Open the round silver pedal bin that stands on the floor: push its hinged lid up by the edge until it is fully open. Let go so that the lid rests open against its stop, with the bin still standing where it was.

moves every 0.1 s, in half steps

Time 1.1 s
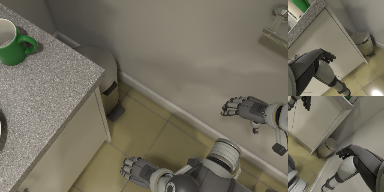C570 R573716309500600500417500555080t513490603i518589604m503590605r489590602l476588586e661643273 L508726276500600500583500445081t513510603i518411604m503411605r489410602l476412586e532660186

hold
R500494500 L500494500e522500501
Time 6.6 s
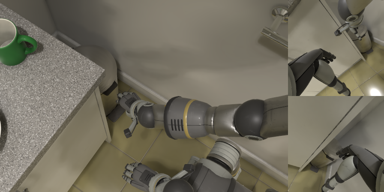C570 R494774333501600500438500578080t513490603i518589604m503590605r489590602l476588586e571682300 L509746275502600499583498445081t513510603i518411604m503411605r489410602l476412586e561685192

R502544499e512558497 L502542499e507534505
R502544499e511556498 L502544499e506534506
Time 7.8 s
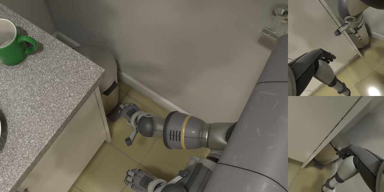C570 R495801333502600500437501578080t513490603i518589604m503590605r489590602l476588586e575716298 L510773275503600499583497445081t513510603i518411604m503411605r489410602l476412586e564704197

R498540501e500544493 L498542501e505522513
R498538501501500502500e499544491 L498540501501500502500e505520513
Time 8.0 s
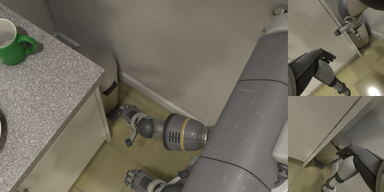C570 R495806333502600500438501578080t513490603i518589604m503590605r489590602l476588586e575721297 L510778275503600499583497445081t513510603i518411604m503411605r489410602l476412586e565706198

R497536502e499542491 L497538502e506520515
R497536502501500502500e497540490 L498538501e507518517
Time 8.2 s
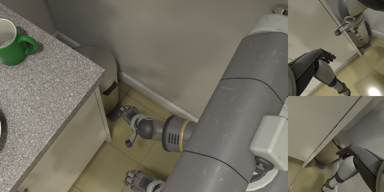C570 R495810333501600500438500578080t513490603i518589604m503590605r489590602l476588586e575726296 L509782275502600499583498445081t513510603i518411604m503411605r489410602l476412586e566709199

R495534503e496538489 L497536502501500502500e507518517
R495528503501500502500e497538488 L497530502e509516516
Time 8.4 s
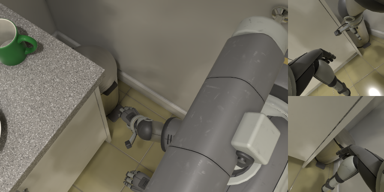C570 R494813333500600500437500578080t513490603i518589604m503590605r489590602l476588586e575730295 L509786275502600499583498445081t513510603i518411604m503411605r489410602l476412586e566711201

R495520503e499534487 L497522502501500502500e508512514
R495512503501500502500e497522488 L497514502e510506513
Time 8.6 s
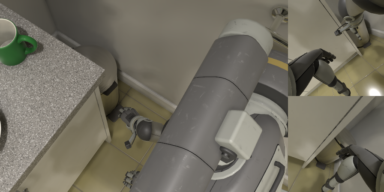C570 R494816334500600501437499578080t513490603i518589604m503590605r489590602l476588586e575734294 L508789276501600500583499445081t513510603i518411604m503411605r489410602l476412586e567712203

R495504503e494508490 L497506502501500502500e510502513
R498500504501500502500e493500492
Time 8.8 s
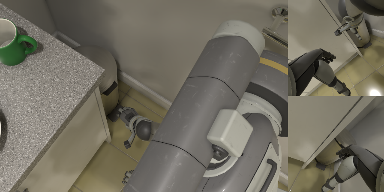C570 R493816334499600501438499578080t513490603i518589604m503590605r489590602l476588586e574735292 L508789276500600500583500445081t513510603i518411604m503411605r489410602l476412586e568712204

R500502500e498498497
L502504499
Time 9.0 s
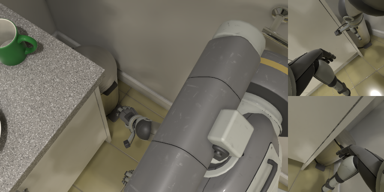C570 R493816334498600501437498578080t513490603i518589604m503590605r489590602l476588586e574735292 L508789276500600500583500445081t513510603i518411604m503411605r489410602l476412586e568712204

hold
hold
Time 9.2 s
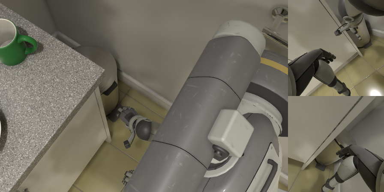C570 R493816334499600501437498578080t513490603i518589604m503590605r489590602l476588586e574735292 L508789276500600500583500445081t513510603i518411604m503411605r489410602l476412586e568712204

Ri501510495m500514496r498514494l497507495
Ri502508496m500519494r497518492l496505496
